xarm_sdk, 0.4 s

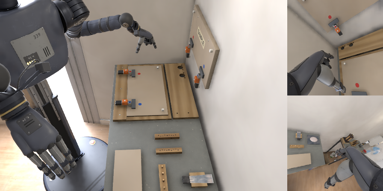R 504 -193 1302, 0 0 -100, 100 0 0, 96, tips 15 -12 123, 21 106 124, 4 106 125, -13 107 122, -28 104 102. L 167 581 1049, 0 0 -100, -48 -88 -1, 71, tips 15 12 123, 15 -105 124, 6 -43 74, -10 -41 66, -21 -39 59. Base. Camera 847 -263 1783, -44 53 -72, 77 63 -1
right.set_servo_cartesian([503.7, -193.1, 1301.7, -180.0, 0.0, 89.9])
right.set_gripper_position(850)
right.move_thumb(14.9, -12.0, 123.1)
right.move_index(21.1, 105.6, 124.2)
right.move_middle(3.9, 106.3, 125.3)
right.move_ring(-12.5, 106.7, 121.6)
right.move_little(-28.2, 104.3, 102.2)
left.set_servo_cartesian([167.0, 581.0, 1049.5, -179.7, 0.0, -28.9])
left.set_gripper_position(632)
left.move_thumb(15.0, 12.0, 123.0)
left.move_index(15.1, -105.2, 123.8)
left.move_middle(6.2, -43.3, 74.2)
left.move_ring(-9.7, -40.5, 66.1)
left.move_little(-21.4, -38.6, 59.1)
base.move(0.0, 0.0, 0.0)

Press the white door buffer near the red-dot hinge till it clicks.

right.set_servo_cartesian([504.1, -192.3, 1301.5, -180.0, 0.0, 89.9])
left.set_servo_cartesian([165.9, 578.3, 1051.7, -179.9, -0.1, -28.9])
left.set_gripper_position(633)
left.move_thumb(15.0, 12.3, 123.2)
left.move_index(15.1, -105.5, 124.0)
left.move_middle(6.1, -43.7, 73.9)
left.move_ring(-9.7, -40.7, 65.5)
left.move_little(-21.2, -38.6, 59.2)
base.move(-0.1, 0.0, 0.0)
